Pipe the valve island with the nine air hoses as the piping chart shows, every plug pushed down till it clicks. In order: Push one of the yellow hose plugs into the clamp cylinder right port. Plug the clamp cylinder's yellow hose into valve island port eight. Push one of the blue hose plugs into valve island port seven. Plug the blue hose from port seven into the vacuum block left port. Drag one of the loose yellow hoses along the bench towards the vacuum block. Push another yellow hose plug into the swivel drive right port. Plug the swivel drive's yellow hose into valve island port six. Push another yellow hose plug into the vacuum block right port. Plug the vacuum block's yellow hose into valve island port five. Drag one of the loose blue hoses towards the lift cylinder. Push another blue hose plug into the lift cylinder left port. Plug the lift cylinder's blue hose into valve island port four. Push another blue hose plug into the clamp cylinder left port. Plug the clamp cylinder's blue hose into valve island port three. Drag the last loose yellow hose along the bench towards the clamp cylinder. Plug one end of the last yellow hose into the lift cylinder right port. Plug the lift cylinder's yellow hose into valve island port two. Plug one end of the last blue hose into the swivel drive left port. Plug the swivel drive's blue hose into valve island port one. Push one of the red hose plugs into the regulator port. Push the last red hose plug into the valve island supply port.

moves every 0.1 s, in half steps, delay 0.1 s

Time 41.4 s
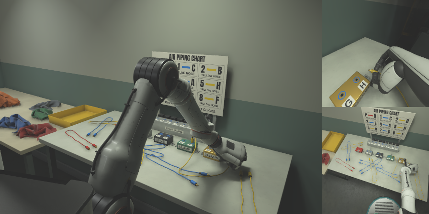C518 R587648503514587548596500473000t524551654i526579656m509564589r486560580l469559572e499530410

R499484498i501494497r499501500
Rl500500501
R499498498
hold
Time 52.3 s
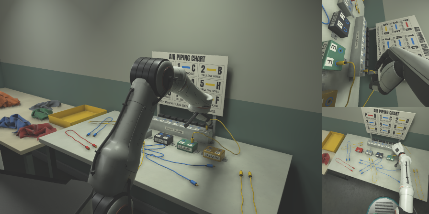C518 R563614548555574539468476592010t524544655i525589657m509562605r486557594l469555585e494529411

R494488467508556535500
R494492467508558535500
R495494465510558531500
R497494464511560530500
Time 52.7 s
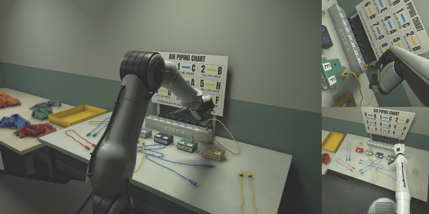C518 R561613542546585524509468594010t524544655i525589657m509562605r486557594l469555585e490526408

R495494465514560530500
R494500464514560527500
R497502464514560524500
R495504463516562523500
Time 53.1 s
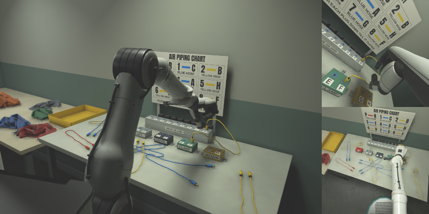C518 R560613534534593515556467576010t524544655i525589657m509562605r486557594l469555585e486524407

R495508463518562522500
R495508463518564522500
R494510461518564519500
R494514461518562516500
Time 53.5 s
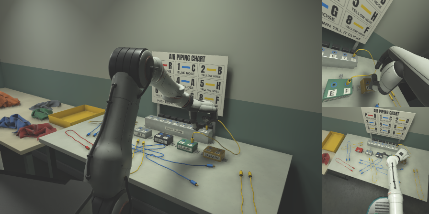C518 R558615525523596516591473530010t524544655i525589657m509562605r486557594l469555585e483525408

R493518462517564515500
R494518464517564512500
R493520462518564509500
R493520462516566507500
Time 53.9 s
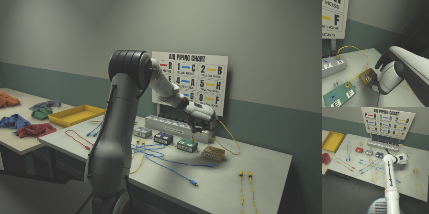C518 R557618518522596520597480487010t524544655i525589657m509562605r486557594l469555585e483526412

R493524462517568505500
R491526463517570502500
R490528465516570500500
R490528465517570499500
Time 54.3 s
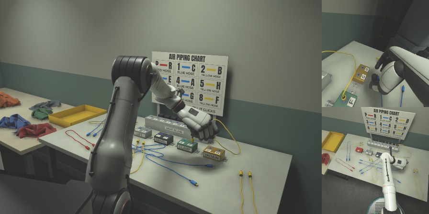C518 R555623508531593520574490434010t524544655i525589657m509562605r486557594l469555585e483533421

R490532465516572497500
R492532465513574494500
R493534469512572493500
R493534472511568491500
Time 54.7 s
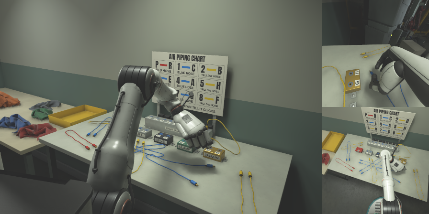C518 R554629501542590513535498406010t524544655i525589657m509562605r486557594l469555585e486540428

R494534477508554494500
R497536484503538495500
R501544492499522498500
R502552496496508501500
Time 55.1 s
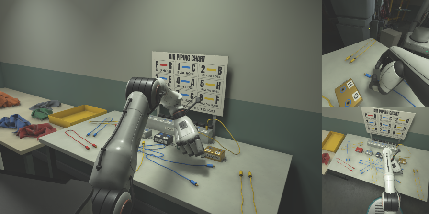C518 R553636496550586500494503400010t524544655i525589657m509562605r486557594l469555585e490550436

R502540499496502501500
R499522498
R499508498
hold
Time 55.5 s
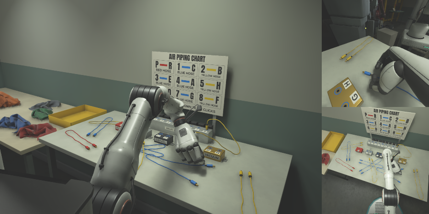C518 R553645496550586495490500401010t524544655i525589657m509562605r486557594l469555585e491556440

hold
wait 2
R500498497498500501500
hold
hold
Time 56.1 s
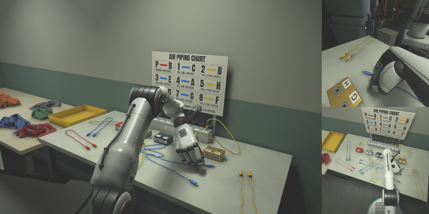C518 R553645496550587495490500400010t524544655i525589657m509562605r486557594l469555585e491556440

hold
hold
R502498499
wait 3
R512510496502504499500
